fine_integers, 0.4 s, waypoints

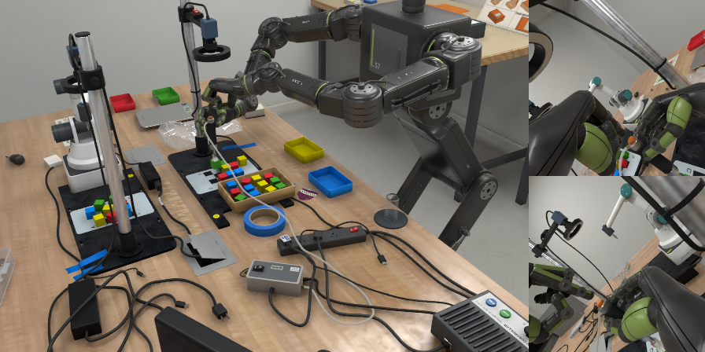R 592 -184 174, 42 91 0, 91 -42 5, 18, tips 15 28 125, 21 61 126, 4 61 126, -13 59 122, -28 57 109. L 592 -172 225, 49 -26 -83, -54 66 -53, 0, tips 21 -44 80, 17 -48 125, 6 -44 74, -10 -40 66, -22 -39 60. Base. Camera 1064 1195 846, -36 -78 -51, -89 44 -5
59199,-18409,17372,-15064,-10226,-15514,1783,1501,2815,12469,2090,6144,12570,406,6053,12579,-1286,5914,12174,-2799,5694,10936,59165,-17196,22458,-9792,25022,-6182,0,2117,-4395,8024,1710,-4824,12467,584,-4375,7416,-1031,-4024,6629,-2239,-3905,5960,0,0,0

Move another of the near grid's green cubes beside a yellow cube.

59223,-18363,16509,-15072,-10210,-15517,364,1349,4273,12081,2069,5594,12416,424,5423,12279,-1221,5688,12095,-2785,5774,10937,59282,-17229,21358,-9890,25000,-6080,0,2150,-4442,8069,1756,-4803,12487,583,-4375,7408,-1034,-4024,6621,-2183,-3827,6011,4,-53,-2
